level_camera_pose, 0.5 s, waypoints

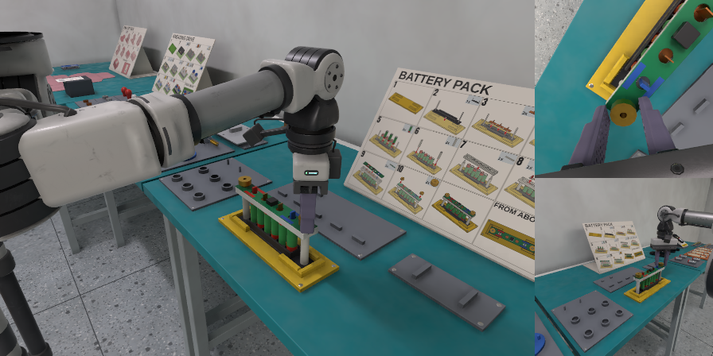R 59 314 482, 0 100 0, 6 0 100, 32. Base. Camera 409, -1 45 89, 100 1 0
R515578370500600500506500600032 B500500500

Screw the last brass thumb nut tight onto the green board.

R515578370500600499479500598014
